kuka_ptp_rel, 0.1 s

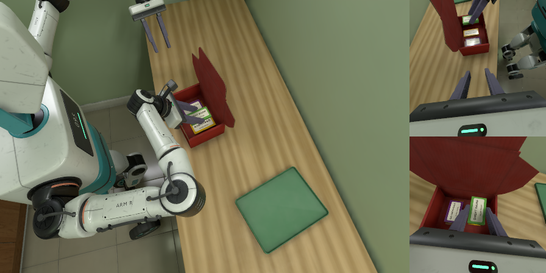R joints 103 23 -97 119 -120 88 98, 501 -51 970, 64 -1 -77, -2 -100 0, 49. L joints 118 57 -112 77 -43 84 -73, 506 270 1035, -1 -57 -82, -100 2 0, 44. Torso joints 314. Base. Camera 353 -448 1685, 17 39 -91, 89 -46 -3

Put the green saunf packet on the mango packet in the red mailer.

R: PTP_REL {A1 -1.50, A2 -0.41, A3 -1.45, A4 -0.38, A5 -2.21, A6 -0.61, A7 0.53}
R: GRIP(38.8)
L: PTP_REL {A1 0.02, A2 0.08, A3 0.00, A4 0.07, A5 -0.01, A6 -0.01, A7 -0.01}
